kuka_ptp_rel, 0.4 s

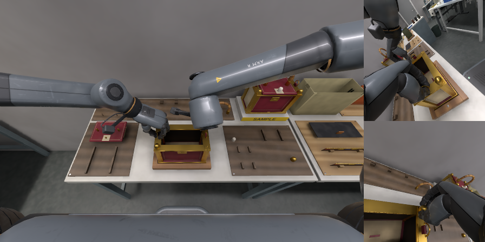R joints 100 54 -103 124 -120 80 -57, 439 -88 928, 0 0 -100, 89 -45 0, 11, tips 17 34 123, 25 61 124, 6 61 123, -13 41 57. L joints 90 79 -114 120 -49 30 113, 393 87 927, 1 0 -100, 0 100 0, 0, tips 17 -38 122, 24 -53 124, 6 -53 124, -14 -43 56. Torso joints 660. Base. Head 0 55. Camera 121 1 1404, 57 0 -82, 0 -100 0

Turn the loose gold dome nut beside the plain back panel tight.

R: PTP_REL {A1 -5.31, A2 -10.48, A3 4.77, A4 -17.27, A5 17.65, A6 16.97, A7 28.15}
R: GRIP(0.0)
R: SET_thumb({thumb_x -0.1, thumb_y -2.1, thumb_z 0.3})
R: SET_index({index_x 0.0, index_y 1.5, index_z 0.1})
R: SET_middle({middle_x 0.0, middle_y 1.5, middle_z 1.0})
R: SET_ring({ring_x -0.1, ring_y 2.0, ring_z -0.9})
L: PTP_REL {A1 -0.16, A2 -0.13, A3 -0.06, A4 -0.06, A5 -0.06, A6 -0.19, A7 -0.07}
SET_torso({t1 1.5})
